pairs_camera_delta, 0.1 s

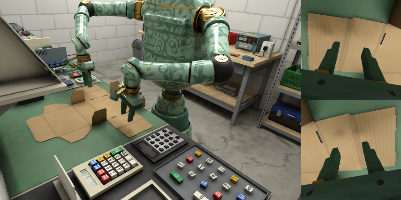R -328 -84 1082, 6 94 35, -63 -23 74, 41. L -96 62 840, -18 79 58, -61 -55 56, 40. Base. Camera 504, 5 -88 -47

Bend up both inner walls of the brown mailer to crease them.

R: position x=-18 y=-11 z=+40 rotation rx=+2.5 ry=-0.6 rz=+1.4 | L: position x=+36 y=+22 z=-16 rotation rx=-1.9 ry=+0.8 rz=-1.8 | base forward=+0 left=+0 turn_left=+0.0
